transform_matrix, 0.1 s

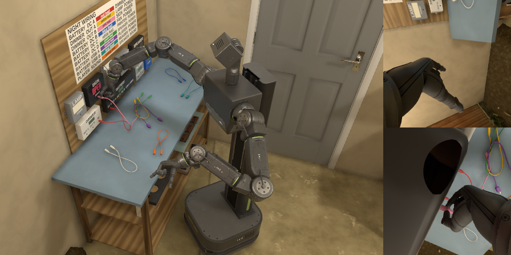R 587 -496 988, 82 35 -46, -37 -29 -88, 0, tips 12 30 90, 15 48 92, 6 37 53, -8 36 47, -18 35 43. L 521 239 1011, 71 41 -57, -50 87 0, 61, tips 13 11 103, 13 -89 104, 5 -37 62, -9 -33 56, -18 -33 51. Base. Camera 862 1162 2120, -36 -68 -64, -90 44 3
right matrix: 0.442 -0.374 0.816 0.587 -0.891 -0.286 0.352 -0.496 0.101 -0.882 -0.459 0.988; gripper: 0.000; thumb: 0.012 0.030 0.090; index: 0.015 0.048 0.092; middle: 0.006 0.037 0.053; ring: -0.008 0.036 0.047; little: -0.018 0.035 0.043
left matrix: -0.499 -0.500 0.708 0.521 -0.286 0.866 0.410 0.239 -0.818 0.002 -0.575 1.011; gripper: 0.061; thumb: 0.013 0.011 0.103; index: 0.013 -0.089 0.104; middle: 0.005 -0.037 0.062; ring: -0.009 -0.033 0.056; little: -0.018 -0.033 0.051
base: 0.000 0.000 0.000

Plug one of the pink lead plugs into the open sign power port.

right matrix: 0.443 -0.373 0.815 0.586 -0.891 -0.286 0.353 -0.495 0.101 -0.883 -0.459 0.987; thumb: 0.019 0.052 0.074; index: 0.021 0.026 0.073; little: -0.018 0.034 0.044
left matrix: -0.499 -0.500 0.708 0.521 -0.287 0.866 0.409 0.238 -0.818 0.002 -0.576 1.011; thumb: 0.013 0.010 0.103; middle: 0.005 -0.036 0.063
